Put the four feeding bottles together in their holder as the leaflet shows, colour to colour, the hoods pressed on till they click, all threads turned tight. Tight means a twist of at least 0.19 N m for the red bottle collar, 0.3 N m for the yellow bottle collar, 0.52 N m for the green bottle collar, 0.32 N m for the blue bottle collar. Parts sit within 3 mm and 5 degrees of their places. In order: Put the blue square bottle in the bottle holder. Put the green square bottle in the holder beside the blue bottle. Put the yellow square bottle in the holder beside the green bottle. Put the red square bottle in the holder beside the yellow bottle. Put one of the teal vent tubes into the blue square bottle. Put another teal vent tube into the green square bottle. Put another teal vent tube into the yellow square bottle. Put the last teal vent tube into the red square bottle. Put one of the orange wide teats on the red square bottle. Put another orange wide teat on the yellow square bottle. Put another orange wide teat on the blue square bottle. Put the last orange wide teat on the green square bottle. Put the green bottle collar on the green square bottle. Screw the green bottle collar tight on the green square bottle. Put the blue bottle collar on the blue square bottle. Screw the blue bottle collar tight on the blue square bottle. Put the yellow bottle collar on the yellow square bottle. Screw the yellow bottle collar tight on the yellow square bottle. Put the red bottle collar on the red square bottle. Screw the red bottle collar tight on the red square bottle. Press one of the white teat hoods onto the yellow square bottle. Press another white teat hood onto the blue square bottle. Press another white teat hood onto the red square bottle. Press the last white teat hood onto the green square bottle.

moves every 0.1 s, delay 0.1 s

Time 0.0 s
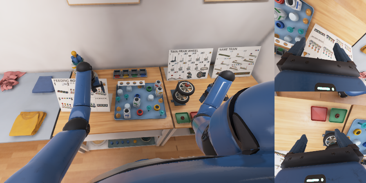C555 R625684360500600500406500467094e578636297 L431673366500600500406500467094e440623287 E481555

hold
B501499496
B505497487
B510493474
B514489461
B517486450
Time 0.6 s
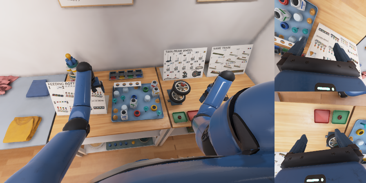C555 R626683361500600500406500467094e579636298 L432673366500600500406500467094e441623288 E481555

B521484441
B523482433
B525480428
B525479427
B525480427
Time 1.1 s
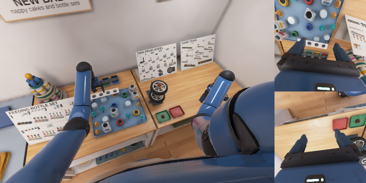C555 R626684360500600500406500467094e576636297 L432673366500600500406500467094e438623283 E481555

B523481429
B522482434
B520484443
B517487452
B513490463
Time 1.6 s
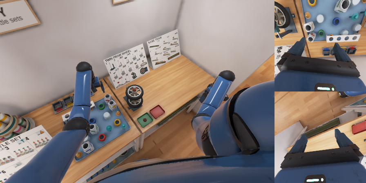C556 R625684360500600499406500467094e576636296 L431673366500600500406500467094e437623284 E481555

B509494476
B504498488
hold
hold
hold
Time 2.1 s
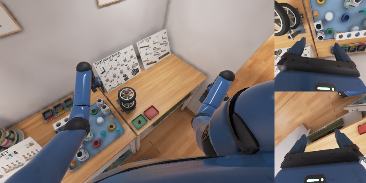C555 R625684360500600500406500467094e578636297 L431673366500600500406500467094e440623287 E481555

hold
R501501501
L501500501
hold
hold
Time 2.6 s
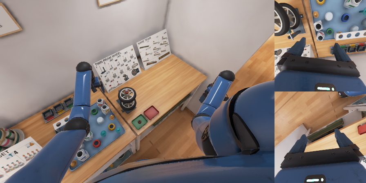C555 R625684360500600499406500467094e578636296 L431673366500600500406500467094e439623286 E481555

hold
L498503490
L496508480
L494513469
L492517461
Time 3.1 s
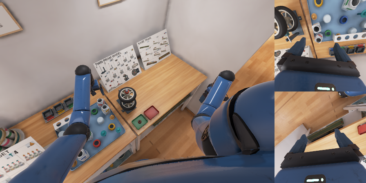C555 R625684360500600500406500467094e578636297 L430675360500600500406500467094e439627283 E481555

L491520456502499501500
L490520454505497502462
L489520454508495503500
L488520455510493504500
L488519455512492506500
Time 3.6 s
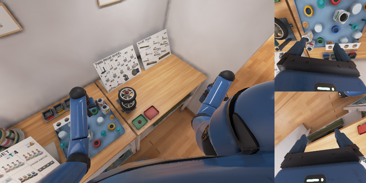C555 R625684360500600500406500467094e578636297 L425686336496599510408500462094e440644257 E481555

L488518456513491507500
L488518456513491507500
L488517455513491507500
L487516454513490508500
L486515454512490509500
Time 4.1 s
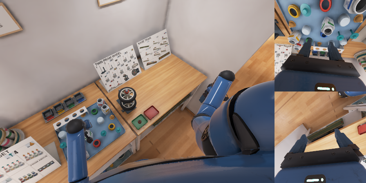C555 R625684360500600500406500467094e578636297 L418695313483594530414500448056e447651219 E481555

L487515454512491509500
L487514454511491509500
L488512457509492508500
L489510462508494507500
L492508471505496505500
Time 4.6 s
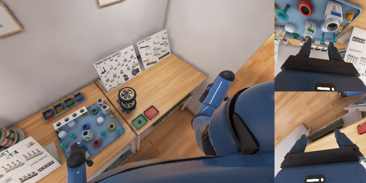C555 R625684360500600500406500467094e578636297 L410703286461580545425500433056e458643188 E481555

L495505480503497504500
L497503490
hold
hold
hold
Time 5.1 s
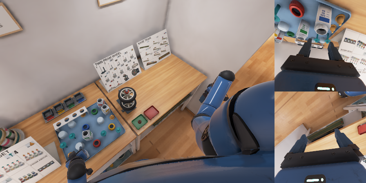C555 R625684360500600500406500467094e578636297 L408705279455576547428500431056e463639180 E481555

hold
L499512501
L499523503
L499524502
L500519501500500499476
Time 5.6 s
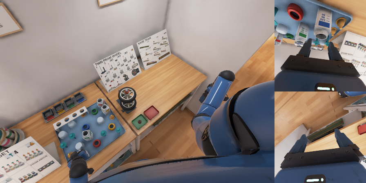C555 R625684360500600500406500467094e578636297 L408712280455576546428500431056e462640182 E481555

L500512500
L500507500500500500500
hold
hold
hold
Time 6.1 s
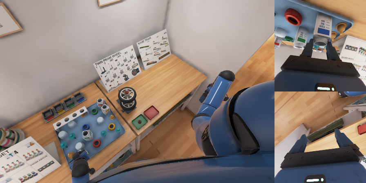C555 R625684360500600500406500467094e578636297 L408717280456577546428500431042e462641184 E481555

hold
hold
hold
L500490500
L499480501
L498473505
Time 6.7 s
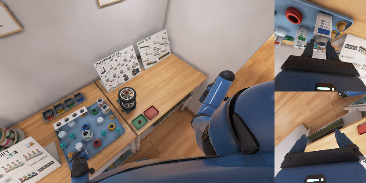C555 R625684360500600500406500467094e578636297 L408715280456577546428500431041e462641183 E481555

L497469511
L495465520500501500500
L493463529
L491464534500502500500
L490467537500502500500
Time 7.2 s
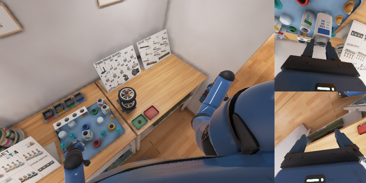C555 R625684360500600500406500467094e578636297 L406696290456577547427500432041e460643187 E481555

L490469538500502500500
L490470539500502500500
L489471539500502500500
L489472540
L489473541
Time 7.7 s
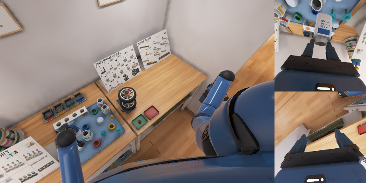C555 R625684360500600500406500467094e578636297 L400679312458577548424500435041e452649207 E481555

L488475541
L487475541
L487475541
L487476542501499500500
L487477542501498500500
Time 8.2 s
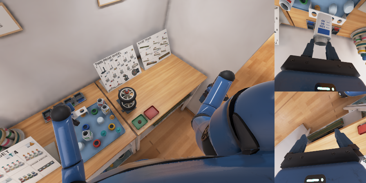C555 R625684360500600500406500467094e578636297 L393665335458577548424500434041e443650233 E481555

L486478542500498500500
L486478542500498500500
L486478542500498500500
L485479542500498500500
L485480543
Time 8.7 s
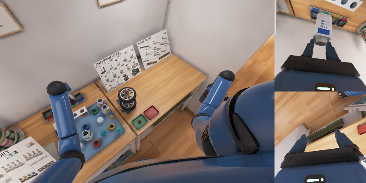C555 R625684360500600500406500467094e578636297 L385653358456577546427500431041e434642259 E481555

L485481543
L484483543
L483484543
L482485543
L481488543
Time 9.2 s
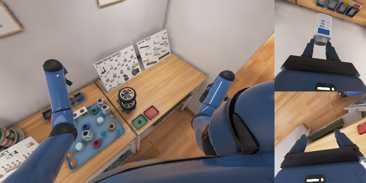C555 R625684360500600500406500467094e578636297 L376644383456577546428500431041e427626282 E481555

L482493537
L484497529
L488501519
L492502511
L496502504
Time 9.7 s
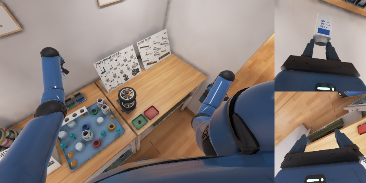C555 R625684360500600500406500467094e578636296 L368642399456577546428500431041e420605296 E481555

hold
hold
hold
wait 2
R500501500 L500501500
R500504500e500504500 L500504500e500505500
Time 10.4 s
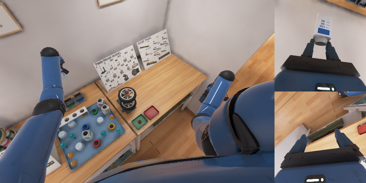C555 R625684360500600500406500467094e578636297 L367642400456577546428500431041e420603297 E481555

R500508499e500510500 L500508499e500510500
R500513499e500514500 L500513499e500515500
R500517500e500518500 L500517500e500518500
R500521500e500521500 L500522500e500521500
R500525500e500522500 L500525500e501522500
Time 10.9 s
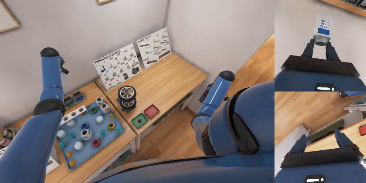C555 R625684360500600500406500467094e578636297 L367643400456577546428500431041e420603298 E481555

R500526500e500521500 L500525500e501522500
R500523500e500521500 L500523500e501521500
R500520499e500521500 L500520500e500521500
R500520499e500521500 L500519500e500521500
R500521499e500521500 L500519499e501521500
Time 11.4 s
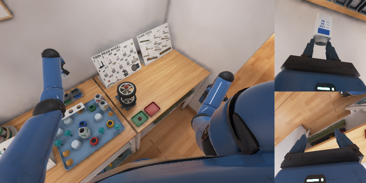C555 R625686360500600500406500467094e578638296 L367644400456577546428500431041e420604297 E481555

R500521500e500520500 L500521499e501521500
R500520500e500520500 L500520500e500521500
R500520500e500521500 L500520500e500521500
R500520500e500521500 L500520500e500521500
R500520500e500521500 L500520500e501521500
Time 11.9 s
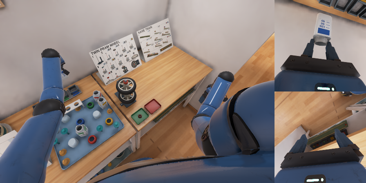C555 R625686360500600500406500467094e578636296 L367644400456577546428500431041e420603297 E481555

R500520500e500521500 L500519500e501521500
R500520500e500521500 L500520499e501522500
R500520499e500521500 L500520499e501522500
R500520499e500521500 L500520500e500521500
R500521499e500521500 L500521500e500521500
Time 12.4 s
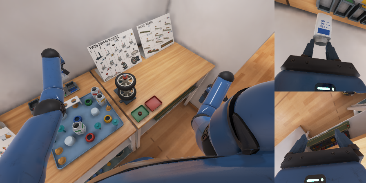C555 R625686360500600500406500467094e578636297 L367644400456577546428500431041e420603297 E481555

R500521500e500521500 L500521500e501521500
R500521500e500521500 L500520500e501521500
R500520500e500521500 L500520500e501521500
R500521500e500521500 L500521499e501522500
R500520500e500521500 L500520499e501522500
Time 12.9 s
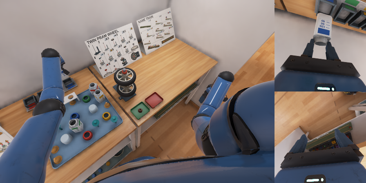C555 R625686360500600500406500467094e578638297 L367644400456577546428500431041e420604298 E481555

R500517500e500521500 L500516500e500521500
R500512500e500518500 L500511500e500518500
R500507499e500511500 L500507500e500511500
hold
hold
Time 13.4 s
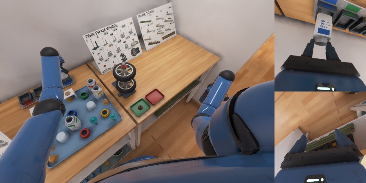C555 R625684360500600500406500467094e578637297 L367642400456577546428500431041e420603297 E481555

hold
hold
hold
hold
hold
R500500500 L500504499
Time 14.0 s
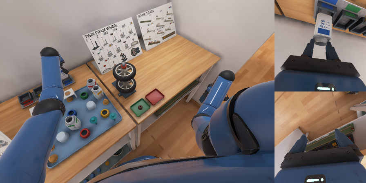C555 R625684360500600500406500467094e578636297 L367642400456577546428500431041e420602298 E481555

L499508499500499501500
L499512499
L500515500500500500500
L500516499
L500514499
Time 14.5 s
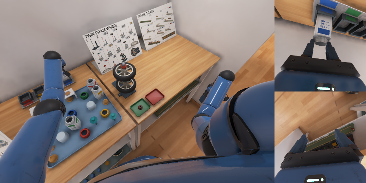C555 R625684360500600500406500467094e578636297 L367647400455577546428500430041e420603297 E481555

L500509499
L501505500500500500515
hold
L501501499
hold
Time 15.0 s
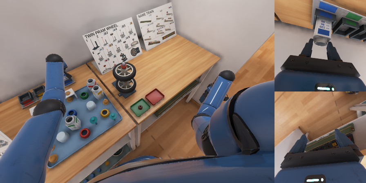C555 R625684360500600500406500467094e578636297 L367652400455576546428500431055e420603298 E481555

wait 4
L500499500
hold
hold
hold
L504499492500501500500
L509498482500503500500
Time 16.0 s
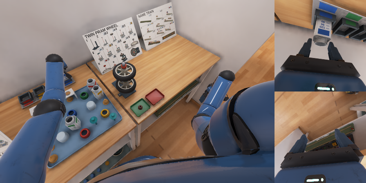C555 R625684360500600500406500467094e578636297 L367652400455577546428500431056e420603297 E481555

L514498472499505499500
L517497466499507499500
L520498460499509499500
L522498455499510499500
L523497454499511499500
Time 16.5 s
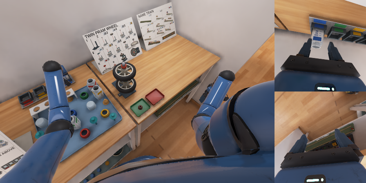C555 R625684360500600500406500467094e578636297 L374651387460577549422500437056e424624282 E481555

L523497453499512499500
L523497453498512499500
L523496453498512499500
L523496454498512499500
L524496453498513499500
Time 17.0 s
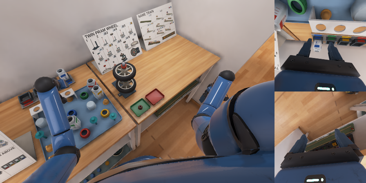C555 R625684360500600500406500467094e578636297 L387649361473579555410500456056e430640261 E481555

L524495453498512499500
L524495453498512499500
L524495453498511499500
L523494453498511500500
L522494456498510500500
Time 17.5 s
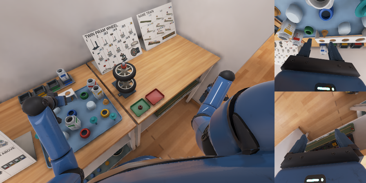C555 R625684360500600500406500467094e578636297 L400646335487581558403500477056e436648243 E481555

L520495459498508499500
L516496468499506499500
L511498478499504500500
L506499488499502500500
hold
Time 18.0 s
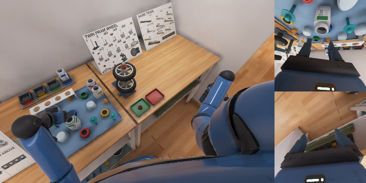C555 R625684360500600500406500467094e578636297 L410643315495582558400500492056e442650230 E481555

hold
hold
hold
L499512500
L498523500
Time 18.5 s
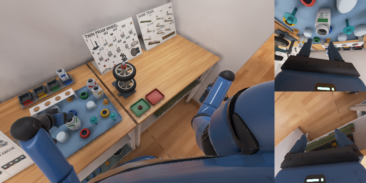C555 R625684360500600500406500467094e578636297 L411643313496582557400500493056e442650229 E481555

L499524500
L500519500500500500476
L500513500
L500507500
hold
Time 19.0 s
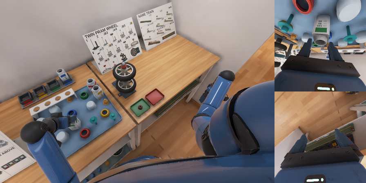C555 R625684360500600500406500467094e578636297 L410654313496582557400500493056e446651223 E481555

hold
hold
hold
hold
hold
L500491500
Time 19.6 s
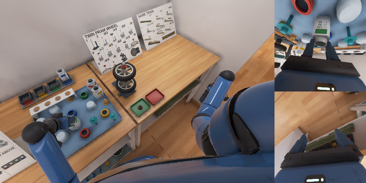C555 R625684360500600500406500467094e578636297 L410654313496582557400500493041e446651222 E481555

L499482501
L497478504
L494476508
L489475516
L483476524
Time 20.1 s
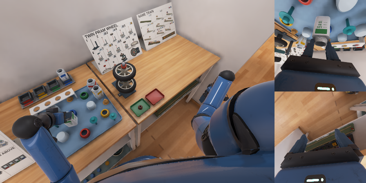C555 R625684360500600500406500467094e578636297 L409645315496582557400500493041e442650230 E481555

L476479531
L470482536
L467486539501497500500
L466490539501494500500
L466494539501493501500
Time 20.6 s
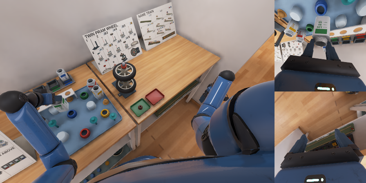C555 R625684360500600500406500467094e578636297 L394634334495582557400501490041e428644252 E481555

L465496540500492501500
L465499540500491500500
L465501540501491500500
L465503540501491501500
L465504539501490501500
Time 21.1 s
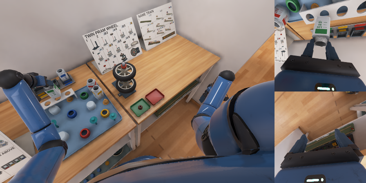C555 R625684360500600500406500467094e578636297 L376633355488582555403501477041e417633268 E481555

L466506539501490501500
L466508539500491501500
L468510538500492501500
L471512535501492500500
L478512527501494500500
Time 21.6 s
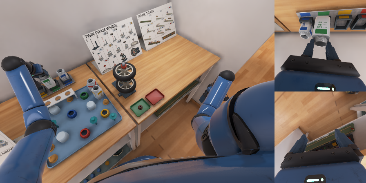C555 R625684360500600500406500467094e578636297 L356638378477582552408500460041e409617282 E481555

L486510518501496501500
L493508510
L497506505
hold
hold
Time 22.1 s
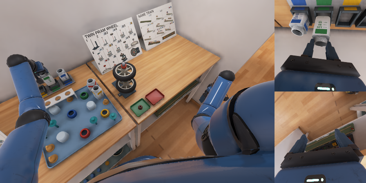C555 R625684360500600500406500467094e578636297 L350642386474582552411500455041e406607288 E481555

hold
hold
hold
L500503500499500500500
L499507500499499499500
L499511500
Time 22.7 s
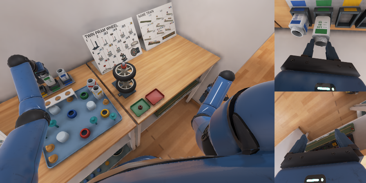C555 R625684360500600500406500467094e578636297 L350644386474582551411500455041e406607288 E481555

L500514500500500500500
L500515500
L500515499
L500510499
L501505499499500500515
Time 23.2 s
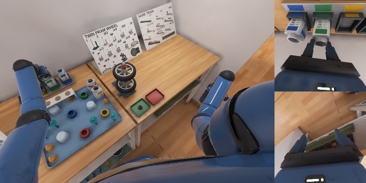C555 R625684360500600500406500467094e578636297 L350651386474582551411500455041e406607288 E481555

L501502500
hold
L500500499500500499500
hold
hold
